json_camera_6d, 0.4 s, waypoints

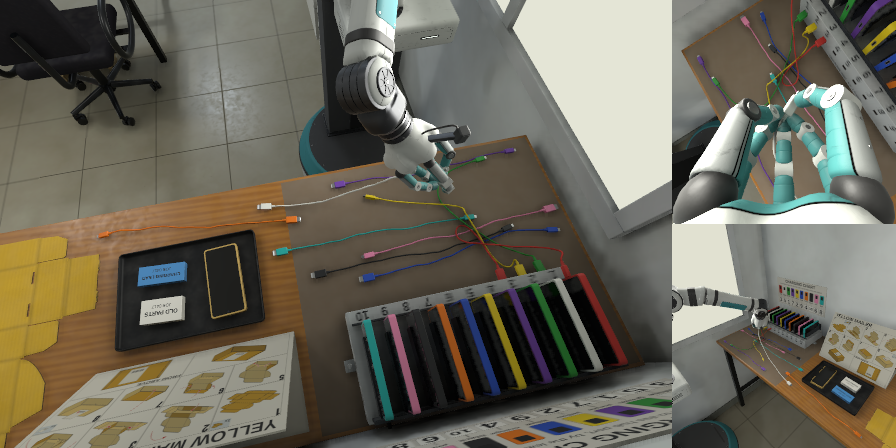R 193 -89 673, 60 45 66, -79 49 37, 3, tips 0 -14 145, 32 -11 146, 8 6 147, -2 3 149, -8 -5 148. Base. Camera 1599, -2 -39 -92
{"arm": {"position": [0.193, -0.089, 0.673], "rotation": [0.157, 0.746, -0.647, -0.788, 0.490, 0.373], "gripper": 0.003, "thumb": [0.000, -0.014, 0.145], "index": [0.032, -0.011, 0.146], "middle": [0.008, 0.006, 0.147], "ring": [-0.002, 0.003, 0.149], "little": [-0.008, -0.005, 0.148]}, "base": [0.000, 0.000, 0.000]}

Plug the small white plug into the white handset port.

{"arm": {"position": [0.243, -0.066, 0.651], "rotation": [-0.082, 0.784, -0.615, -0.678, 0.409, 0.612], "gripper": 0.000, "thumb": [0.000, -0.008, 0.143], "index": [0.025, -0.008, 0.143], "middle": [-0.002, -0.003, 0.140], "ring": [0.006, -0.008, 0.142], "little": [0.004, 0.002, 0.140]}, "base": [0.000, 0.000, 0.000]}
